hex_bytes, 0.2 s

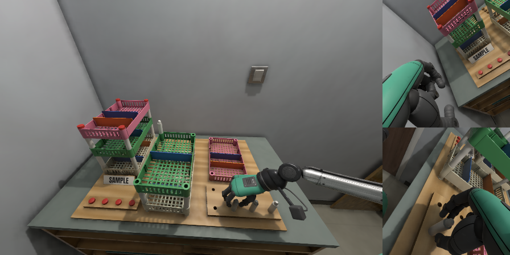R 165 494 235, -8 100 1, -99 -8 13, 28, tips 15 26 124, 24 68 125, 6 69 125, -10 40 66, -21 39 60. L -465 200 79, 0 100 0, -5 0 -100, 19, tips 17 -23 107, 17 -71 107, 7 -44 74, -10 -40 66, -21 -39 60. Base. Camera 1442, 0 56 83, 100 0 0

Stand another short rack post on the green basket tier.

7FD7FF873800800800B61800800800800800800800800800800800800800800800800800800800800800CD7800800800800800800800800800800800800800800800800800800
